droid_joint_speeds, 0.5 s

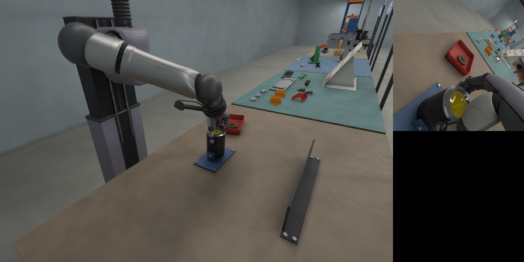R joints 104 47 56 84 143 55 100, 507 -129 85, 0 0 -100, -4 100 0, 52, tips 13 7 105, 20 71 105, 5 71 105, -8 36 47. Torso joints 754. Base. Camera 734 -656 396, -44 77 -46, 88 48 -2

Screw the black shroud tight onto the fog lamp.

[0.00, 0.00, 0.00, 0.00, 0.00, 0.00, 0.00, 0.27, -0.006, -0.062, 0.008, 0.002, 0.035, 0.002, -0.002, 0.035, 0.005, 0.000, 0.000, 0.000, 0.000, 0.000, 0.000, 0.000]
